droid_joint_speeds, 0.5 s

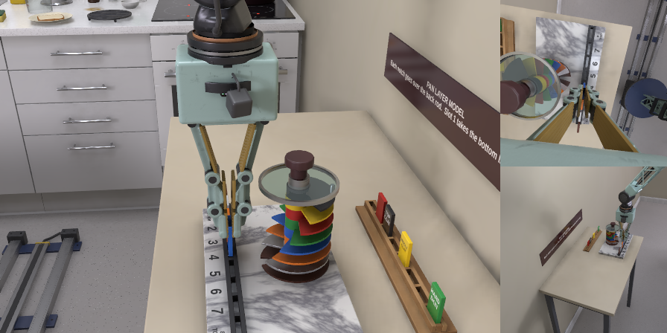R joints 13 39 104 0 37 -107, 772 -175 968, 0 0 -100, -100 -6 0, 4. Torso joints 145. Base. Camera 779 -788 1377, 3 88 -47, 100 -4 0

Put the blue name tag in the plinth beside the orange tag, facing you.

[0.00, 0.02, 0.01, 0.00, -0.03, 0.00, 1.00, 0.000, 0.000, 0.000, 0.000]
